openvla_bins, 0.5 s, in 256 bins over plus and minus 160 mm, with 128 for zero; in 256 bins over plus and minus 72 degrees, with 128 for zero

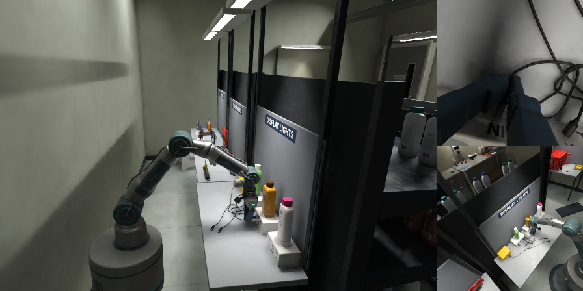R 149 381 1363, -3 94 35, -24 -34 91, 4. Base. Camera 776, 2 -96 -29

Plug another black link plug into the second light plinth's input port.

122 129 127 128 128 128 1 128 128 128
